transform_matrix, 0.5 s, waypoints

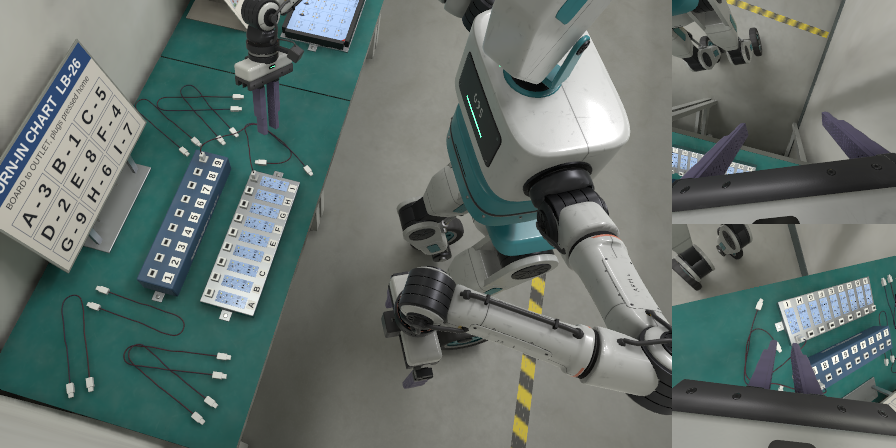R 536 -190 139, 8 40 -91, 76 57 31, 25. L 363 376 259, 0 0 -100, 0 100 0, 128. Base. Camera 525 563 1183, -9 -42 -91, -99 17 2
right matrix: -0.648 0.758 0.076 0.536 0.717 0.573 0.397 -0.190 0.257 0.312 -0.914 0.139; gripper: 0.025
left matrix: -1.000 0.000 0.000 0.363 0.000 1.000 -0.001 0.376 0.000 -0.001 -1.000 0.259; gripper: 0.128
base: 0.000 0.000 0.000

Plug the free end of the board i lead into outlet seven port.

right matrix: -0.309 0.902 -0.303 0.484 0.597 0.431 0.676 -0.193 0.740 0.028 -0.671 0.064
left matrix: -1.000 0.000 0.000 0.363 0.000 1.000 0.000 0.376 0.000 0.000 -1.000 0.260
